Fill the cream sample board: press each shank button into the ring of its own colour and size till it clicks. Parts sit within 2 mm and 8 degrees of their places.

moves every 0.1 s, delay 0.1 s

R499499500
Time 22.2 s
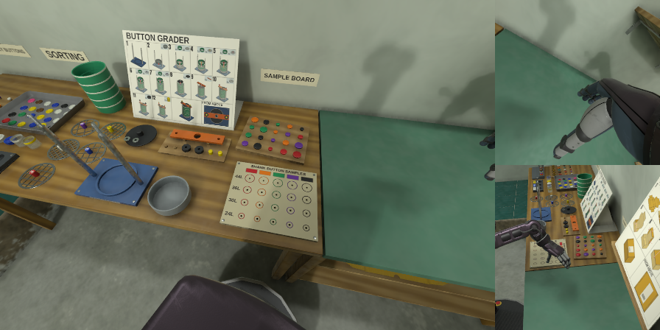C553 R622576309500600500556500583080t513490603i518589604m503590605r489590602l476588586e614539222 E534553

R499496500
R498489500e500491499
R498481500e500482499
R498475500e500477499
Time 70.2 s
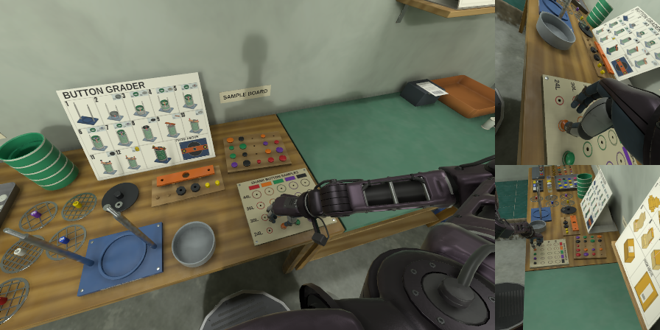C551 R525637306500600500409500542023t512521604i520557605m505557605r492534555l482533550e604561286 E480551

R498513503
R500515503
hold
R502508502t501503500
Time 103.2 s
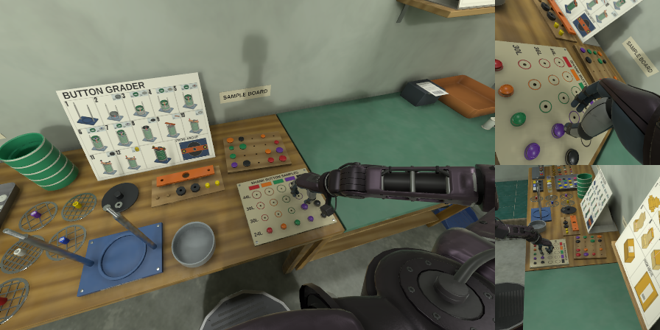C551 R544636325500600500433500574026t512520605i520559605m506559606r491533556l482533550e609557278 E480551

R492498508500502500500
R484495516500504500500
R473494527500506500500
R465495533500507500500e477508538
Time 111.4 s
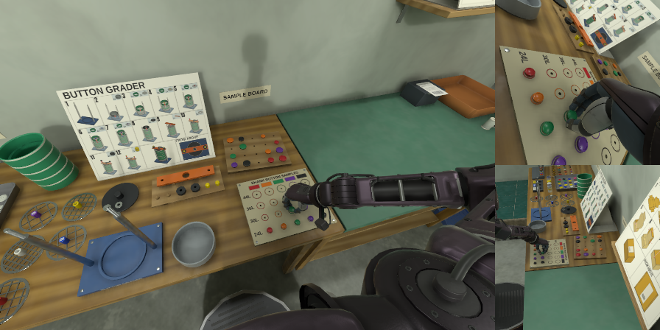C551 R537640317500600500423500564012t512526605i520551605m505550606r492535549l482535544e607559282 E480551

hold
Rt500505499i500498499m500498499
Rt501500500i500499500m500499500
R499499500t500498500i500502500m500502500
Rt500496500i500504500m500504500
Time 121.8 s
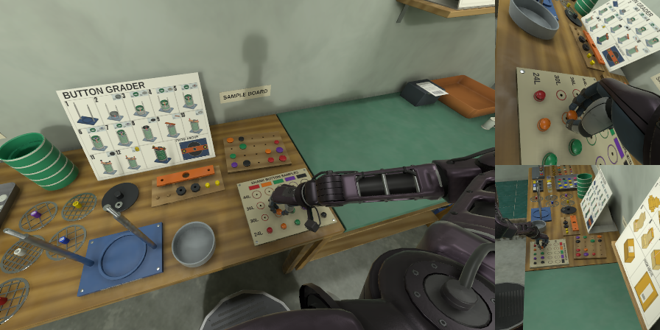C551 R526638314500600500414500551012t512526604i520551605m505550605r492536549l482535544e603561288 E480551

R500505500
R500503499
hold
hold
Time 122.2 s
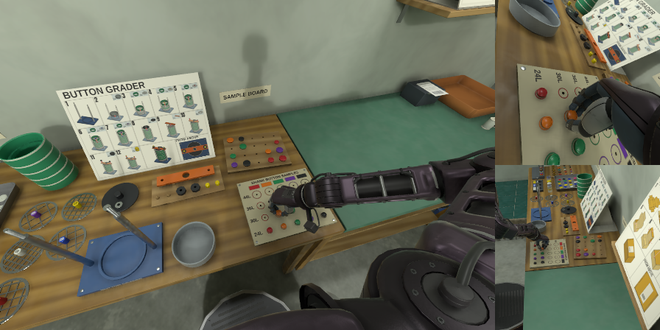C551 R527640314500600500414500551012t512526604i520551605m505550605r492536549l482535544e602562289 E480551

R499500500
hold
Rt501504499i499498499m500498499
Rt500501500i500501500m500500501
Rt500498500i500502500m500502500
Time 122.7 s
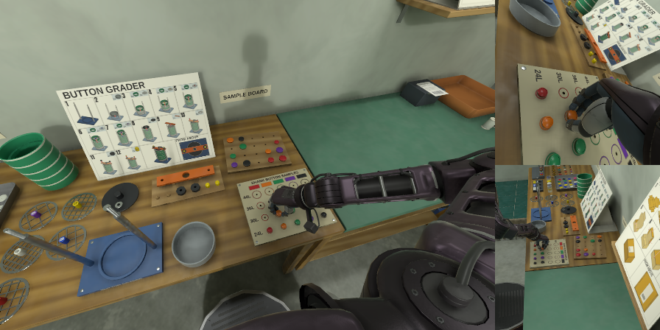C551 R527640314500600500414500551012t512526604i520551605m505550605r492536549l482535544e602562289 E480551

Rt500496500i500504500m500504500
Rt500493500i500507500m500509499r500500501l500500501
Rl500500502
Rt501497500m500505500r500498503l500500503
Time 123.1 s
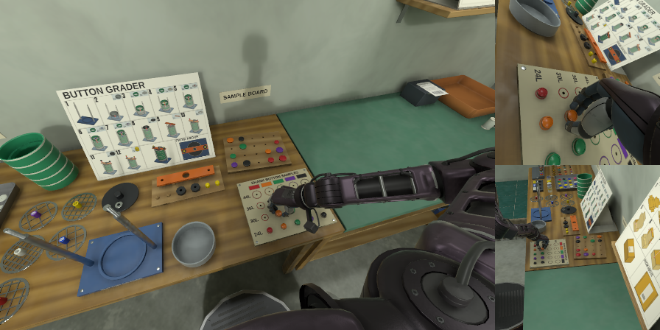C551 R527640314500600500414500551023t512520605i520557605m505556605r492536549l482534544e602562289 E480551

Rt501500500i500501500r500498503l501499504
R499497499r500499503l501498503
R499492499l501499502
R495490502r500500502l500500501
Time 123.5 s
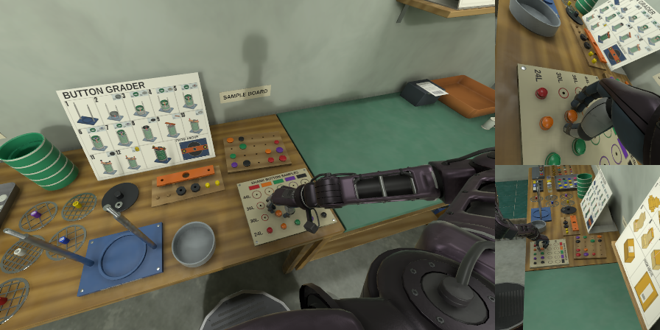C551 R527639314500600500414500551027t513519605i520559605m505560605r492534552l482533548e603561288 E480551

R488492508l500500501
R485497509r500500502e490501514
R489502507r500500502e491501512
R495508504
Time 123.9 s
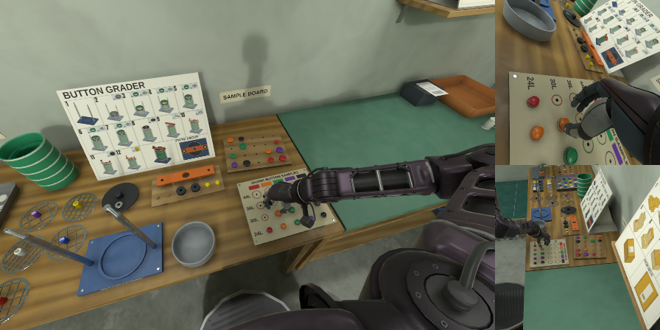C551 R523637316500600500414500551027t513519605i520559605m505560605r492534554l482533549e601562291 E480551

R499514503
R501515502
R501515502t500502500
R501508501
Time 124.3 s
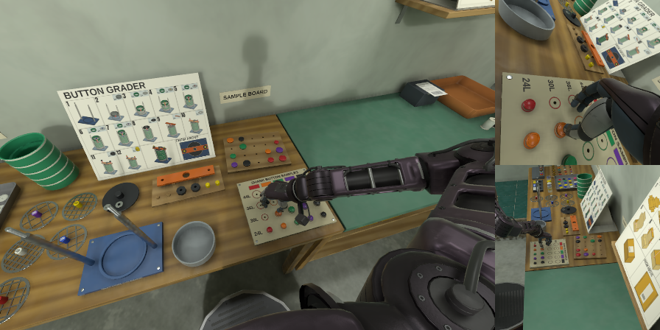C551 R522639319500600500414500551028t512518604i520559605m505560605r492534556l482533550e599562295 E480551

R501496500
R500490499501500501500
R499489499
hold
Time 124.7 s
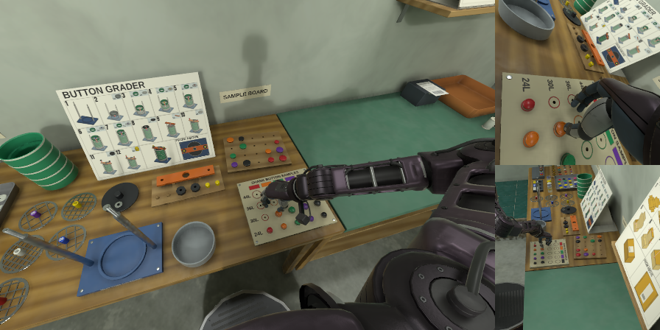C551 R522636317500600499414501551027t513520604i520559605m505560605r492534556l482533550e600561292 E480551

R499498499
hold
R499500501500501500500
R501497510500508500500
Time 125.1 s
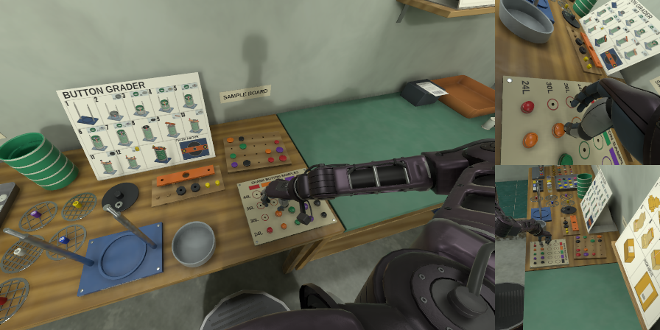C551 R522635317500600500414500551026t513520604i520559605m505560605r492534556l482533550e600561292 E480551

R502495522500515500500
R504494537500519500500
R505495548500520500500
R507496555500521500500
